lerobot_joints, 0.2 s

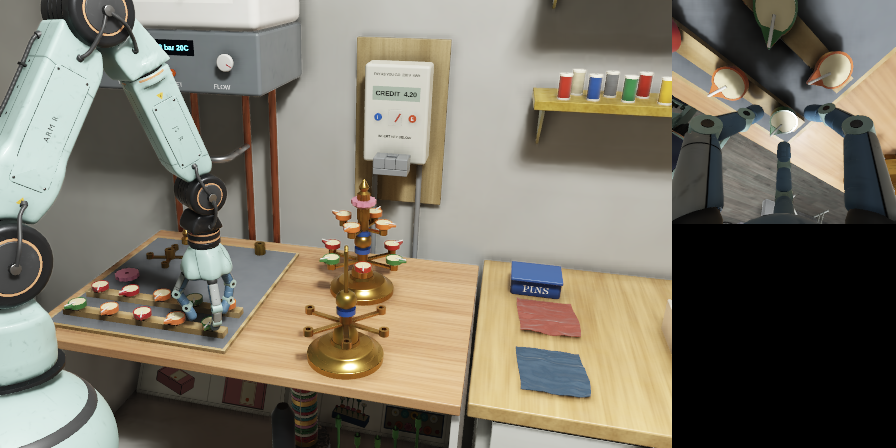R joints 27 19 133 12 21 43, 288 -161 51, 0 0 -100, 16 -99 0, 53, tips 0 -35 146, 30 17 146, -30 17 146. Torso joints 252. Base. Camera -695 -660 676, 90 23 -38, 25 -97 0
{"j1.pos": 27.1, "j2.pos": 18.6, "j3.pos": 133.2, "j4.pos": 11.7, "j5.pos": 20.6, "j6.pos": 42.9, "grip.pos": 37, "thumb_x.pos": 0.0, "thumb_y.pos": -34.7, "thumb_z.pos": 146.3, "index_x.pos": 29.7, "index_y.pos": 17.2, "index_z.pos": 146.4, "middle_x.pos": -30.1, "middle_y.pos": 17.3, "middle_z.pos": 146.5, "t1.pos": 252.2, "forward.pos": 0.0, "left.pos": 0.0, "turn_left.pos": 0.0}

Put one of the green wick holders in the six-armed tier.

{"j1.pos": 27.0, "j2.pos": 20.5, "j3.pos": 133.2, "j4.pos": 12.9, "j5.pos": 18.6, "j6.pos": 41.7, "grip.pos": 32, "thumb_x.pos": 0.0, "thumb_y.pos": -30.6, "thumb_z.pos": 146.3, "index_x.pos": 25.7, "index_y.pos": 15.2, "index_z.pos": 146.4, "middle_x.pos": -26.0, "middle_y.pos": 15.3, "middle_z.pos": 146.5, "t1.pos": 252.2, "forward.pos": -0.2, "left.pos": 0.0, "turn_left.pos": 0.0}
